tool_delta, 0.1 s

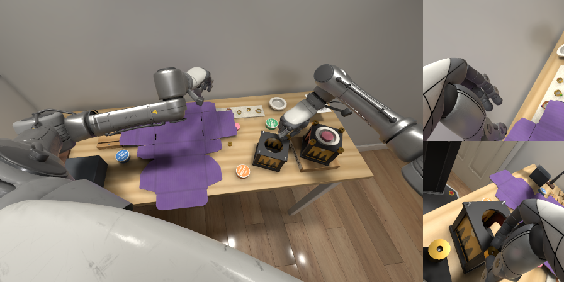R 288 607 424, 1 100 0, -92 1 -39, 3, tips 17 37 121, 19 65 123, 7 47 76, -11 44 67. L -28 520 569, 10 95 29, -46 31 -83, 27, tips 15 -29 134, 26 -72 136, 7 -72 135, -11 -44 71. Base. Head 24 56. Camera 1511, 0 83 56, 100 0 0

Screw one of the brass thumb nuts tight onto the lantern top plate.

R501499500499499548497t501511497i502489496m500500498r500500497 L501500499500500500501t500500500i500500500m500501500r500500500 B500500500 E499500
